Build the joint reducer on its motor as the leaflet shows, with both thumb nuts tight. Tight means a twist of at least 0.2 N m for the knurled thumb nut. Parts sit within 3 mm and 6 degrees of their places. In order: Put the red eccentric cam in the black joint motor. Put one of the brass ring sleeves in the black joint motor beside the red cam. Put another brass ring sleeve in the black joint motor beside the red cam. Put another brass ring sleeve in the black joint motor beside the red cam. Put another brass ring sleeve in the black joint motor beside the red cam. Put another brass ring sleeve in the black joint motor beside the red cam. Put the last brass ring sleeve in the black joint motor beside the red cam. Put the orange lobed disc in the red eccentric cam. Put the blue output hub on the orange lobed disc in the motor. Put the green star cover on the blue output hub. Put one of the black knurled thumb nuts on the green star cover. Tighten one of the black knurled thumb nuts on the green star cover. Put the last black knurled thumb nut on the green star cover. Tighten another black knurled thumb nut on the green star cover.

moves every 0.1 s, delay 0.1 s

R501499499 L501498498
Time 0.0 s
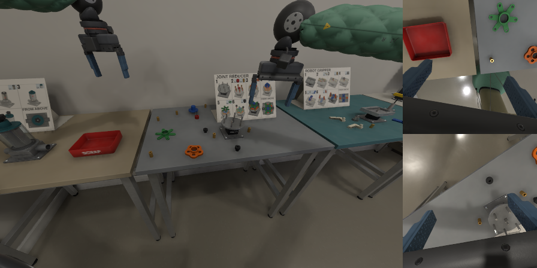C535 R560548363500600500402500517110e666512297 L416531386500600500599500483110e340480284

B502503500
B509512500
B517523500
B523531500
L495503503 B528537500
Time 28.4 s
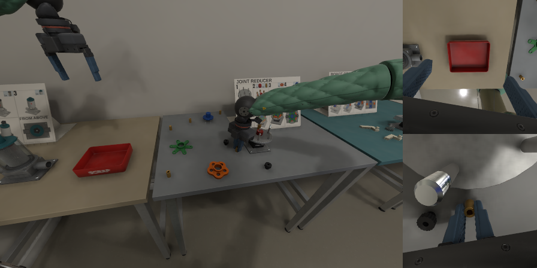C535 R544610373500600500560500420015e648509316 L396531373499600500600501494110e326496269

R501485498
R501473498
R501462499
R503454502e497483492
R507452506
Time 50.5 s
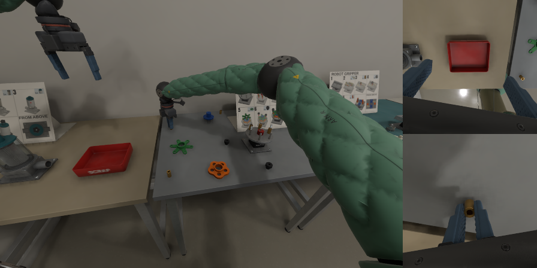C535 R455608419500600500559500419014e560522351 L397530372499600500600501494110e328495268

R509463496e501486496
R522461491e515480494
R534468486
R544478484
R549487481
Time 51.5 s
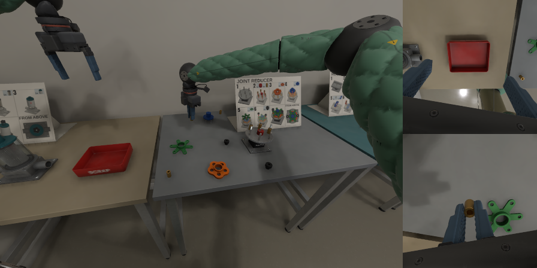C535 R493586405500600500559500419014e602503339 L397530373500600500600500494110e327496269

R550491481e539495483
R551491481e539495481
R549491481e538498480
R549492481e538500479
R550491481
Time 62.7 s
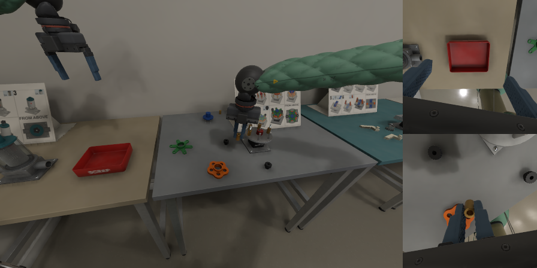C535 R544582362500600500595500468015e657505304 L396530373500600500600500494110e326496269

R551492517e523512479
R551491517e521510479
R548492515
R542496513
R532502510
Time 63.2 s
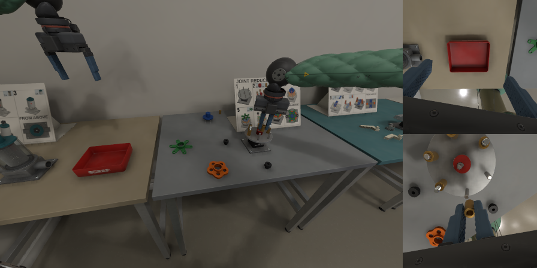C535 R571578372500600500595500468015e669510292 L396530373500600500600500494110e326496269

R518506505
R507507502
R502504500
hold
hold
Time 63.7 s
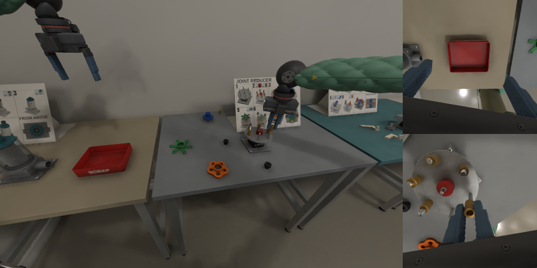C535 R578581375500600500595500468015e671513290 L396531373500600500600500494110e326496269

hold
R501500498
R501501498500500501500
R501503498
R501504499
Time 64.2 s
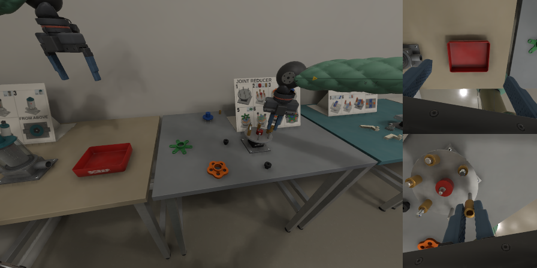C535 R578582375499600500595501468015e672514290 L396530373499600500600501494110e326496269

R501504499
R501503499
R501504499
R501504499
R501504499
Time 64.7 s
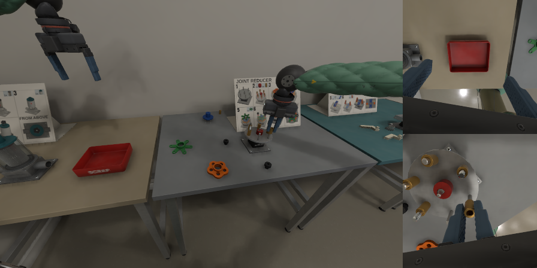C535 R578585375499600500595500468015e672515291 L396530373500600500600500494110e326496269

R501504499
R501504499e498500504
R501504499
R501504499
R501505499
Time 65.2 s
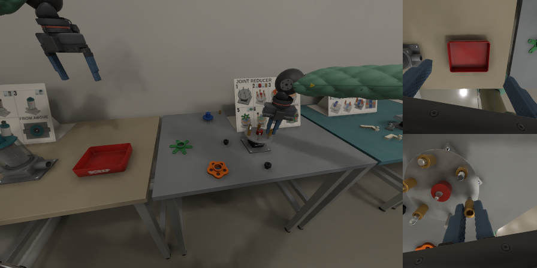C535 R578588375499600500595501468015e672515291 L396531373499600500600501494110e326496269

R501504499
R501504499
R501504499
R501504499
R501503499
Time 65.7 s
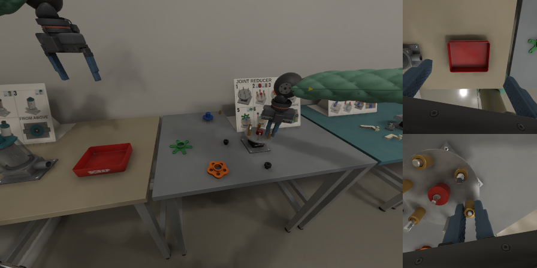C535 R578591375499600500595500468015e672517292 L396531373499600500600501494110e326496269

R501503499
hold
R501500499
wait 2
R501499499500500500510
R501499499500500500509
hold
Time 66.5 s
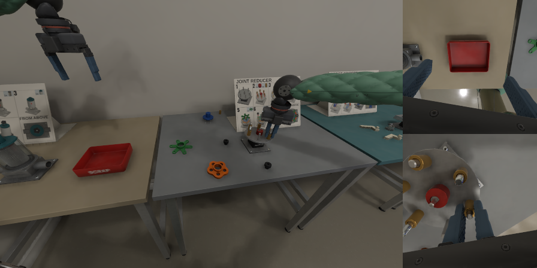C535 R578592375499600500595500468015e672517292 L396531373499600500600501494110e326496269

hold
R500495498
R500489498
R498478502503501499510
R495467508507504498500e491483503
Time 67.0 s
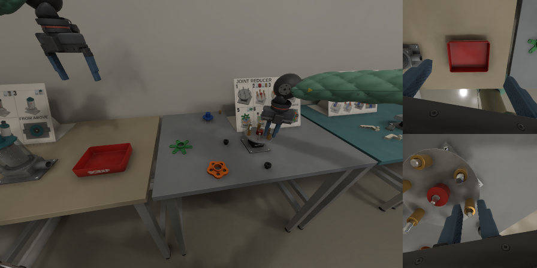C535 R577587375500600502594501467024e671515291 L396531373499600500600501494110e326496269

R486470517509506497500
R474484530510507496500
R466499539510507495500
R465507542509506495500e459490544
R465509541509506496500e457492543
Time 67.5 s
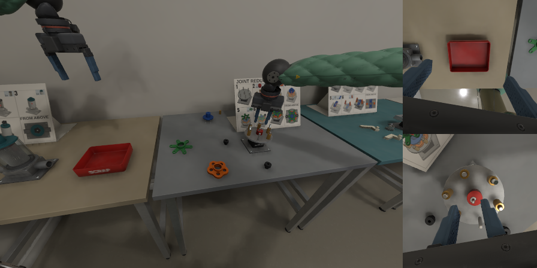C535 R565580390508598517590500457034e656506305 L396531373499600500600501494110e326496270

R466508539509506496500e457496541
R465508539509506495500e453498542
R465508539509506495500e451500540
R465508540509506495500e449502538
R467509540509506495500e448505536
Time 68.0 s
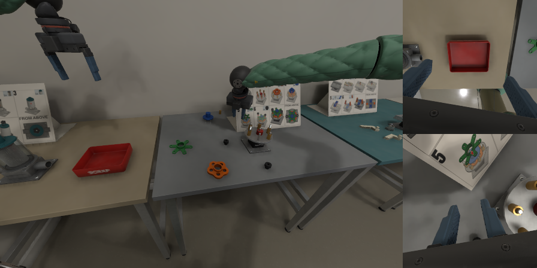C535 R543586415521593531584500446034e632503325 L396530373499600500600501494110e326496269

R470508542509506495500e447507534
R474508544508506495500e447510532
R478508546506506496500
R484509549503506498500
R493509550501506499500
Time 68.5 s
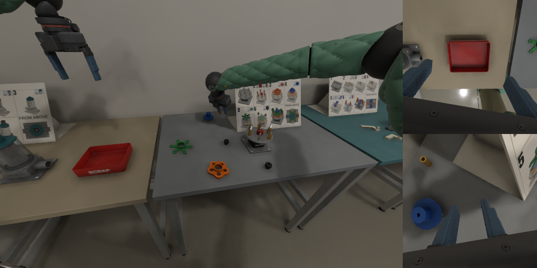C535 R530591437531587538578500437034e606508340 L396530373499600500600501494110e327496269

R502509552501506500500
R509508550501506500500
R513507549501506500500
R513509543501505500500
R511513532501504500500
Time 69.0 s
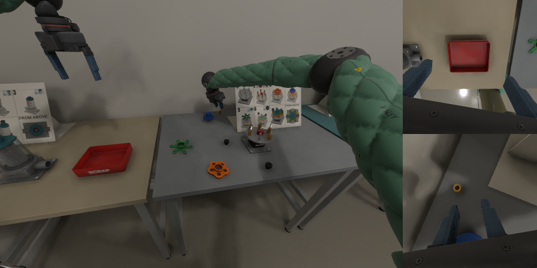C535 R532597467536587534569500428034e589523349 L397530372499600500600501494110e327496268

R508514519501504500500
R506512509
R504508502501501499500
hold
hold
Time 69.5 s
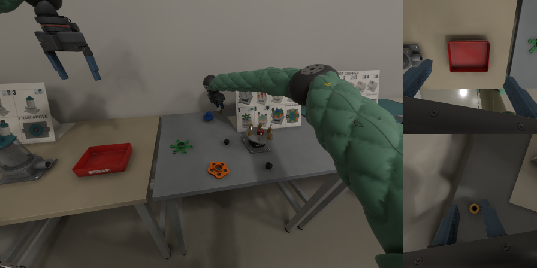C535 R534603473538587533566500425034e584529351 L397530372499600500600501494110e327496268

hold
hold
R502503497
R504507496e493509503
R504511496
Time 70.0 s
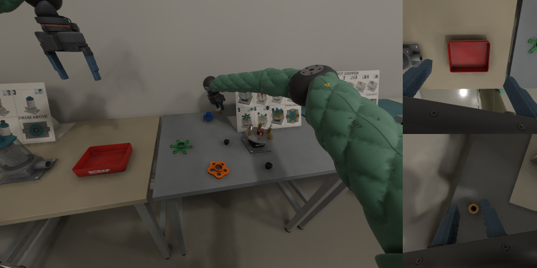C535 R535605472538586533566500425034e585529351 L397530372500600500600501494110e327496268

R502511497
R501510498
R501506499
R501503498
R501500498
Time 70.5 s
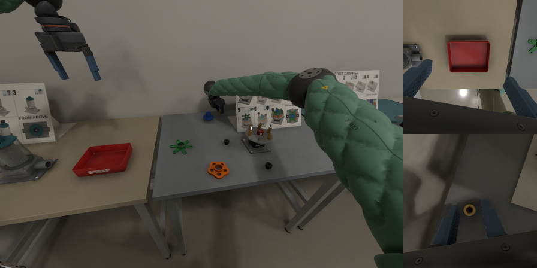C535 R535610472538586533566500425034e585531351 L397530372499600500600501494110e327496268

hold
R501498499500500501466
hold
hold
R500499498
hold
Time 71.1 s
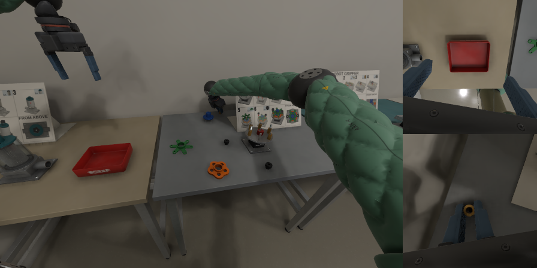C535 R535610472537587533566500425014e585531351 L397530372499600500600501494110e327496268

hold
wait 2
R499493498
R497485498
R493472496
R490463490
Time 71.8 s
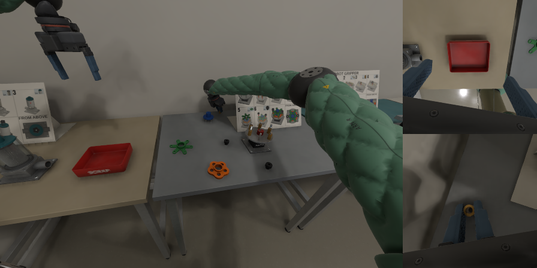C535 R534606471537587533566500425014e585528351 L397530372499600500600501494110e327496268

R490461477
R492466463
R497477454
R502485449e522477487
R508490447
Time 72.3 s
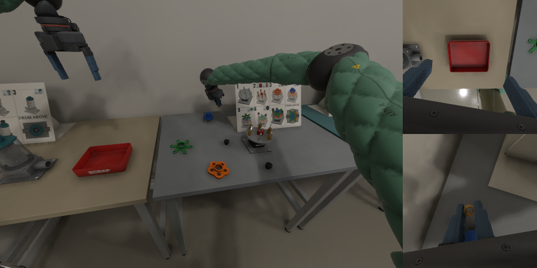C535 R530590454537586534566501425014e596511344 L397530372500600500600500494110e327496268

R511490448
R515490448
R519490448
R522490451
R523491452
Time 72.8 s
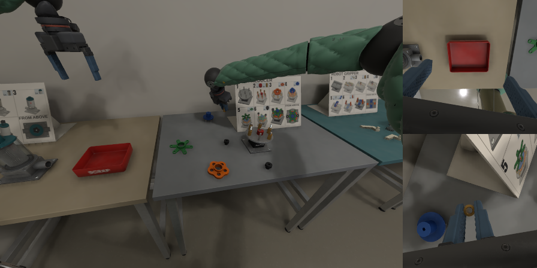C535 R538584427537586534566501425014e616501332 L397530373500600500600500494110e327496269

R525491452e528488479
R526491453
R526490452
R527490452
R526490453e528493474
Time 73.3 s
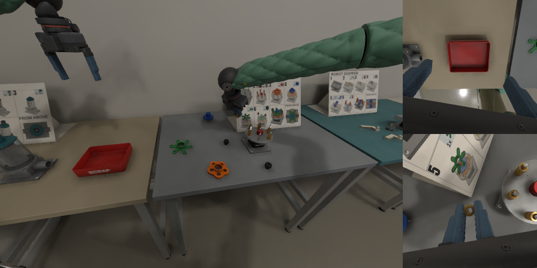C535 R551580401537587534566501425014e635494317 L396531373500600500600500494110e327496269

R526490452e527493472
R525491453e527496472
R524494457
R520503466
R514512477
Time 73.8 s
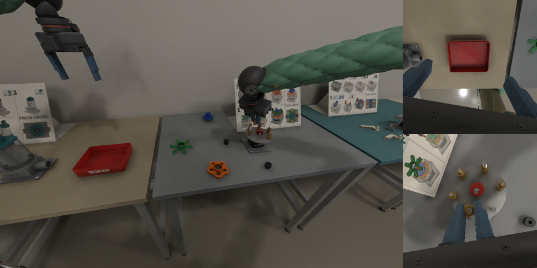C535 R565577376537587534566501425014e651491301 L396530373500600500600500494110e326496270

R507513488
R503510494
R501505498
hold
R501499498
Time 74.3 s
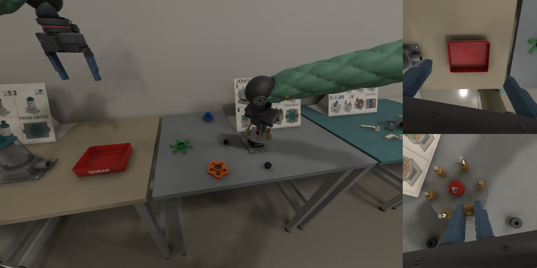C535 R567581373537587533566500425014e653494300 L396531373500600500600500494110e326496269

hold
hold
hold
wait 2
R501499499
hold
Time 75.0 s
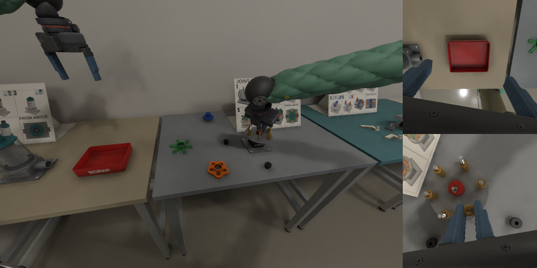C535 R567582373537587533566500425014e653494300 L396530373499600500600501494110e326496269

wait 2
R500501498
R500503498
R500504499
R501504499
R501504499e495500506
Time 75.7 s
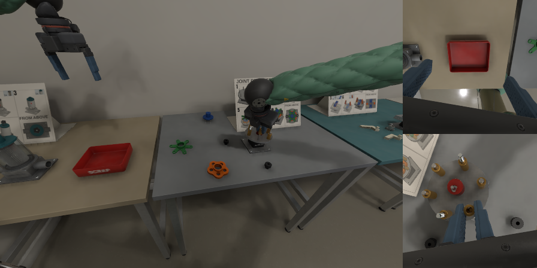C535 R567584373537587533566500425014e653495301 L396530373499600500600501494110e326496269

R501504499e495500506
R500504498e495503507
R500504498e497505506
R501504499e497505506
R501504499e496505507
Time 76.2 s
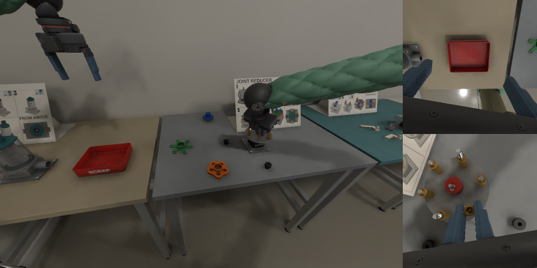C535 R567587373537587533566500425014e653495302 L396530373500600500600501494110e326496269

R501504498e496505507
R500504498e497505507
R500504499
R501504499
R501504499
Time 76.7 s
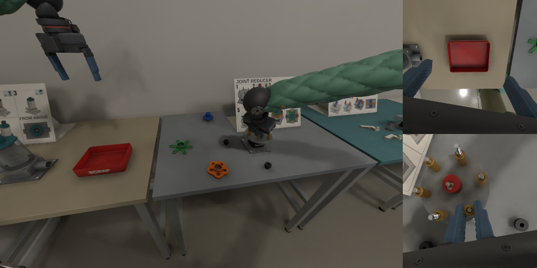C535 R567590373537587533566500425014e652497304 L396531373499600500600501494110e326496269

R501504498
R501504498
R501503499
hold
hold
R501499499
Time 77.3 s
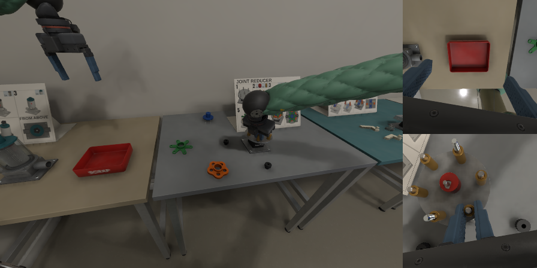C535 R567592373537587533566500425014e652498304 L396531373499600500600501494110e326496269

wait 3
R501499499500500500510
R501499499500500500509
hold
hold
R500496498
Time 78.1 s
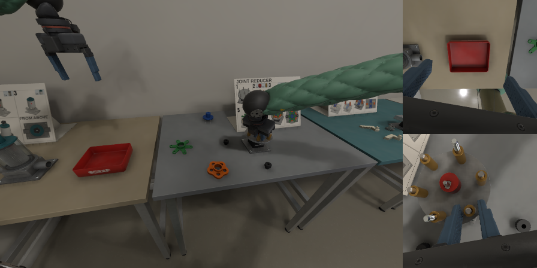C535 R567592373537587533566500425023e653498304 L396531373499600500600501494110e326496269

R500492498
R499486498499499501500
R497480497497497504500
R491479493494496507533
R482486487490495510500
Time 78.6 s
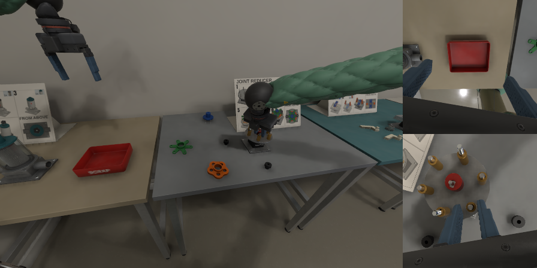C535 R564584372531590530569500427027e655497301 L396531373500600500600500494110e326496269

R472496482489493512500e500507505
R465508479488493512500
R460515475488493511500
R457518473487493511500
R458517473488493510500e487518525
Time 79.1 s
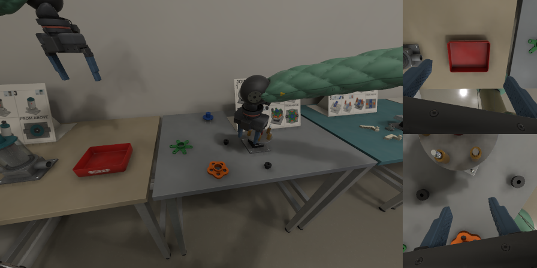C535 R545589360509599510578500437056e653503307 L396531373500600500600501494110e326496269

R459517473490493508500e482514526
R459516474494493505500
R461517475497494503500
R465518478499494501500
R474519484500494501500
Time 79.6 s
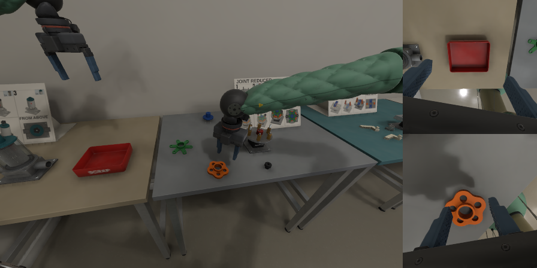C535 R523599347501600500585499447056e641507320 L396531373499600500600501494110e326496269

R484518489500495501500
R493515493
R499508497500498500500
R500503498
R500500499
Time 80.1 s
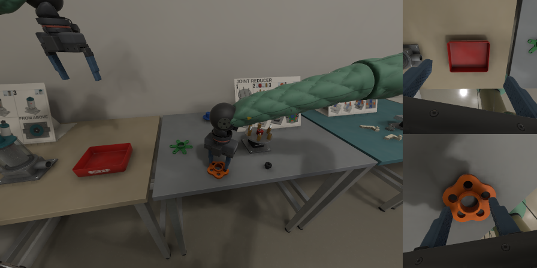C535 R519606344501600500588500452056e636510325 L396530373499600500600501494110e327496269

hold
hold
R501504499e498501503
R501509498
R501509498
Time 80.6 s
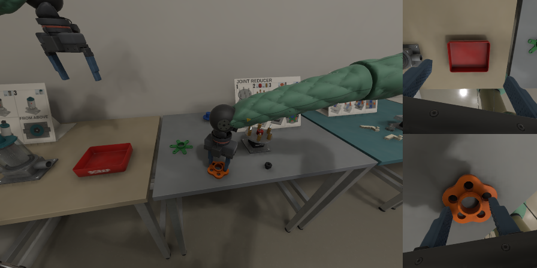C535 R519609343500600500588500452056e636510326 L396531373499600500600501494110e327496269

R501507499
hold
R500500499
R500499499500500501460
R501499499500500501460
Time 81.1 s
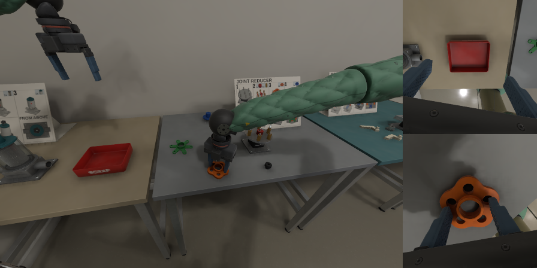C535 R519610344500600500588500452055e636512326 L396531373500600500600501494110e327496269

R501498499500500500460
R501499499500500500462
hold
hold
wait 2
R500492498
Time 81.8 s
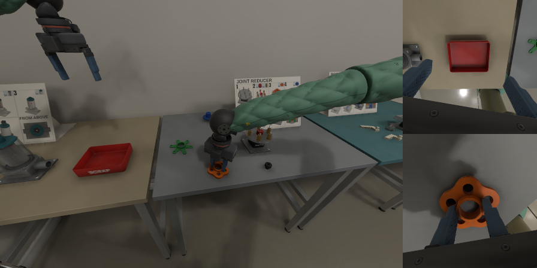C535 R519610344500600500588500452038e636512326 L396531373499600500600501494110e327496269

R501484499
R503472500501501500500
R506464502500502500500
R515460510500502500500
R526463518500502500500e518489480
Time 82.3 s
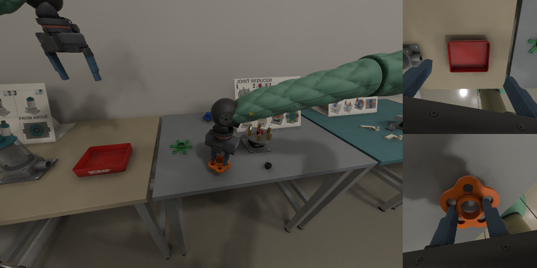C535 R522595346500600500587500450038e641506320 L396531373500600500600500494110e327496269

R534471523500502500500
R538479527500502500500
R540482529500502500500
R539483529500502499500
R539483528
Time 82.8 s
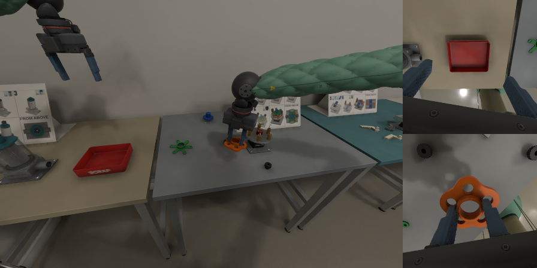C535 R540584360499600500585500447038e654506308 L396531373499600500600501494110e326496269

R539483528501502500500e513503486
R539482528501502500500
R541482528
R539488527500502499500
R537496526
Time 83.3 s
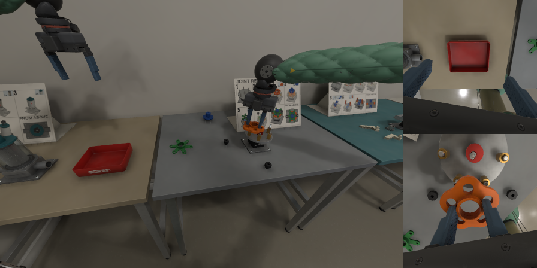C535 R563575378500600500583500444038e662508300 L396530373500600500600501494110e326496269

R526508518500502500500
R515517510
R507516504501501500500e499507506
R502510500
R500504498
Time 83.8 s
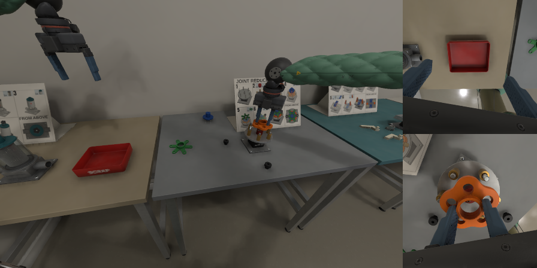C535 R571581384500600500582500443038e664512299 L396531373499600500600501494110e326497269

R501501498
hold
hold
hold
R500501499
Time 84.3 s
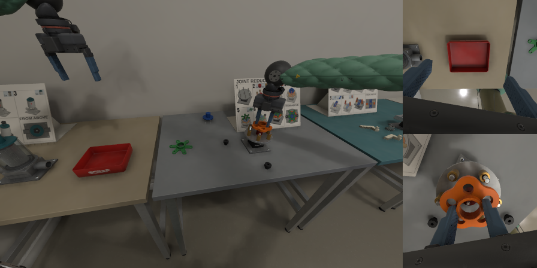C535 R571582384500600500582500443038e664512299 L396531373499600500600501494110e326496269

R500503499
R501504499
R501504500
R501504500
R501504499
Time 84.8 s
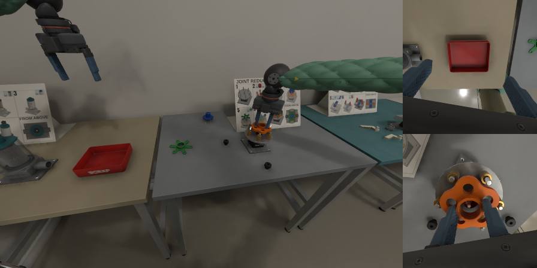C535 R571585385500600500582500443038e664514300 L396531373499600500600501494110e326496269

R501504498
R501504498
R501505499
R501505499
R500504499
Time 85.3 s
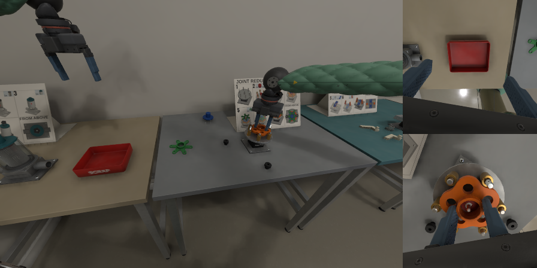C535 R571589384500600500582500443038e665515301 L396531373499600500600501494110e326496269

R500504499
R501504499
R501504499
R501504499
R501504499
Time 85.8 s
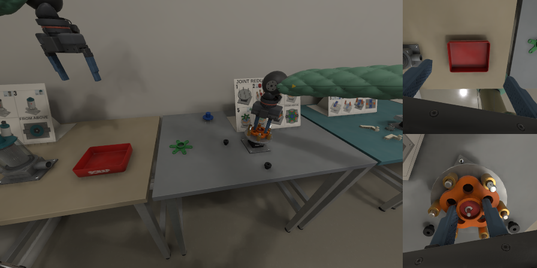C535 R571591384500600500582500443038e665517301 L396531373500600500600501494110e326497269

R501503499
R501502499
hold
hold
R500500499500500500510
R500500499500500500509
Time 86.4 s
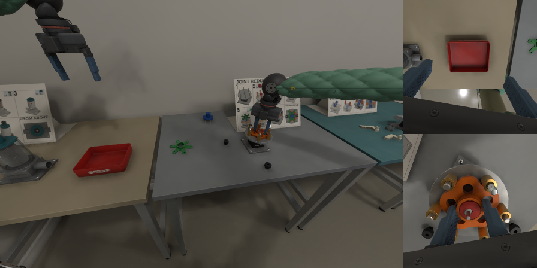C535 R571593385500600500582500443038e665517302 L396531373499600500600501494110e326497269

hold
hold
R501498498
R501493498
R501486499500499500500
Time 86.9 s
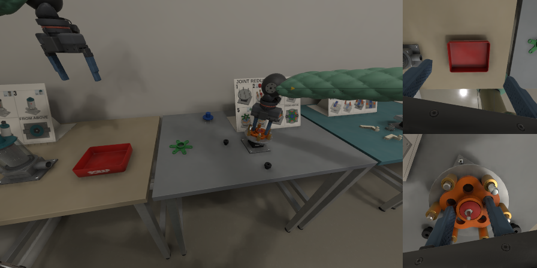C535 R571592384500600500582500443047e665517301 L396531373499600500600501494110e326497269

R499481500498494501500e494494504
R496478500497488502531
R491481503496485502500
R488486506495484502500
R482493509495483503500
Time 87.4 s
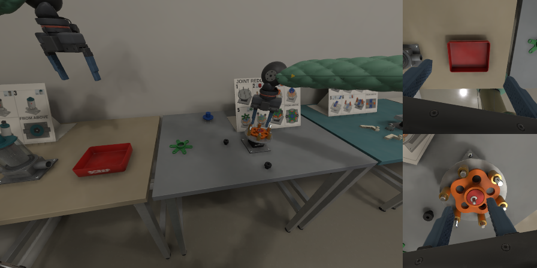C535 R567582386498600493593499462072e661514305 L396530373499600500600501494110e326496269

R478499512495483502500
R475502514495483501500
R474504515494482501500e469505533
R474504515494482501500
R474504514495482501500
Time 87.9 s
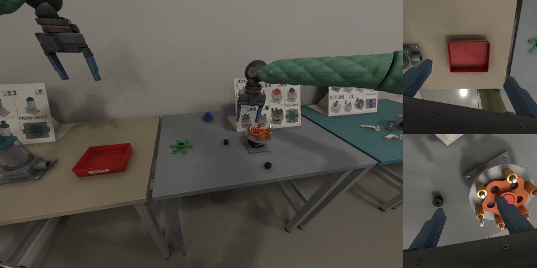C535 R553584394500598481600500495078e647517320 L396531373499600500600501494110e326496269

R476504514495483500500
R476503516495483499500
R477504517495483499500
R477504517495483499500
R478504518495483499500
